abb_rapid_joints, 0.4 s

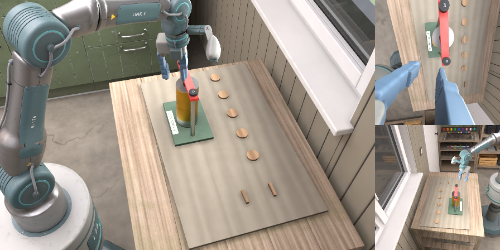R joints -40 18 92 -3 66 140, 459 339 341, 9 1 -100, 98 -16 8, 40. Torso joints 200. Base. Camera 439 -571 1182, 3 64 -77, 100 -4 0
MoveAbsJ [-39.7,17.7,92.3,-3.2,66.0,140.4], vmax, fine, tool0;
g_MoveTo 39.9;
Set_torso [200.0];
Set_base [0.0,0.0,0.0];

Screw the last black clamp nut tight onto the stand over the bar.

MoveAbsJ [-40.0,16.9,93.1,-3.1,66.3,140.6], vmax, fine, tool0;
